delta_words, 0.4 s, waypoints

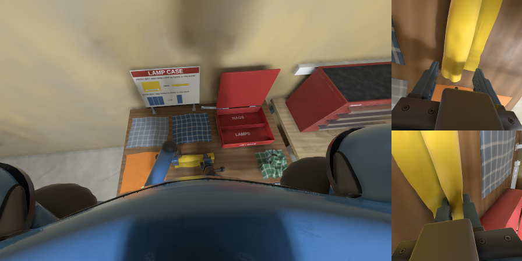R 67 890 246, -7 71 71, -7 -71 70, 24. L -131 866 230, 2 100 0, 10 -1 -99, 64. Base. Head -6 63. Camera 920, 0 89 46, 100 0 0

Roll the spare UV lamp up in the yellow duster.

R up 1 away 1 tipaway 0 close 8 L left 1 down 1 away 8 tipnear 17 tipright 2 B500500500
